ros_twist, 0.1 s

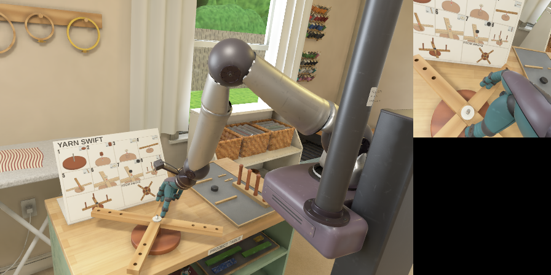R 408 359 903, 1 34 -94, 98 -17 -5, 85, tips 16 -4 124, 23 94 126, 6 98 125, -10 40 66, -21 39 59. Camera -418 611 1479, 85 -40 -35, -40 -91 9

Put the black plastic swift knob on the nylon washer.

twist: {linear: {x: 0.118, y: -0.196, z: -0.013}, angular: {x: -0.22, y: 0.02, z: 0.28}}
gripper: {position: 0.064}
thumb: {thumb_x: 0.004, thumb_y: 0.040, thumb_z: 0.000}
index: {index_x: -0.001, index_y: -0.051, index_z: 0.002}
middle: {middle_x: 0.000, middle_y: -0.051, middle_z: -0.003}
ring: {ring_x: 0.000, ring_y: 0.000, ring_z: 0.000}
little: {little_x: 0.000, little_y: 0.000, little_z: 0.000}
